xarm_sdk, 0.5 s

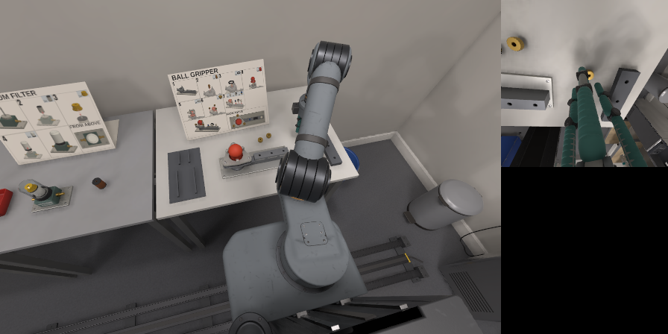R 594 -233 54, 0 1 -100, 77 -64 -1, 44. Camera 6 152 842, 51 -12 -85, -23 -97 0
arm.set_servo_cartesian([594.0, -232.9, 53.9, -179.7, -0.2, 50.4])
arm.set_gripper_position(293)

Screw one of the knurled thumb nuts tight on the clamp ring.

arm.set_servo_cartesian([596.2, -240.9, 49.5, -180.0, 0.0, 52.4])
